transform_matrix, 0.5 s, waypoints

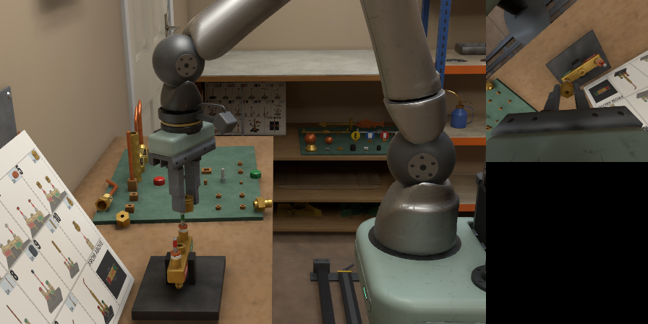R 437 142 144, 0 0 -100, 49 87 0, 26. Base. Camera 291 1065 549, 5 -94 -35, -100 -5 -2
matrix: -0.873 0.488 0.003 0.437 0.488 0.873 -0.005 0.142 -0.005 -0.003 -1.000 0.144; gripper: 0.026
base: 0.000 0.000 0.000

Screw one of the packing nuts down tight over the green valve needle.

matrix: -0.873 0.488 0.001 0.444 0.488 0.873 0.007 0.138 0.002 0.007 -1.000 0.136; gripper: 0.000
